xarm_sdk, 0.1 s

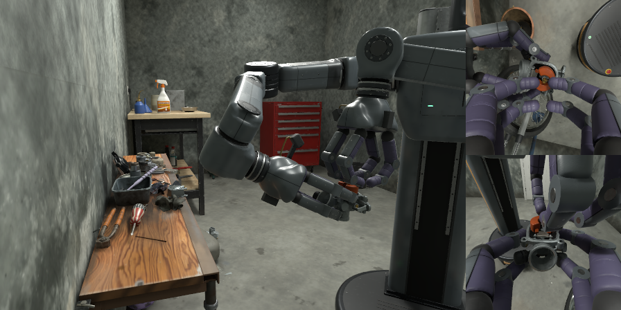R 527 -234 120, -55 71 -44, 77 64 8, 53, tips 23 -36 175, 22 36 175, -22 11 174, -22 -16 174. L 522 -199 161, 9 -9 -99, -78 61 -12, 13, tips 23 16 156, 22 -16 156, -22 -15 156, -22 15 156. Camera 1171 -130 337, -86 -47 -18, -48 88 0
right.set_servo_cartesian([526.8, -233.7, 120.4, 169.9, -63.7, 138.9])
right.set_gripper_position(296)
right.move_thumb(22.5, -36.2, 175.5)
right.move_index(22.1, 35.7, 174.7)
right.move_middle(-22.1, 11.1, 174.2)
right.move_ring(-22.1, -16.4, 173.5)
left.set_servo_cartesian([522.1, -198.6, 160.7, -172.9, -1.0, -127.9])
left.set_gripper_position(71)
left.move_thumb(22.6, 16.1, 156.2)
left.move_index(22.1, -15.8, 156.4)
left.move_middle(-22.1, -15.5, 155.9)
left.move_ring(-22.1, 15.0, 155.9)

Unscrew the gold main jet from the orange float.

right.set_servo_cartesian([526.9, -233.5, 121.3, 169.9, -63.8, 138.9])
right.set_gripper_position(213)
right.move_thumb(21.4, -11.5, 167.6)
right.move_index(27.1, 3.7, 162.7)
right.move_middle(-17.1, -1.9, 168.2)
right.move_ring(-21.1, -9.4, 171.5)
left.set_servo_cartesian([527.8, -204.7, 161.3, -173.4, 1.7, -151.9])
left.move_thumb(22.6, 15.6, 156.2)
left.move_index(22.1, -15.2, 156.5)
left.move_middle(-22.1, -15.7, 156.1)
left.move_ring(-22.1, 14.8, 155.6)
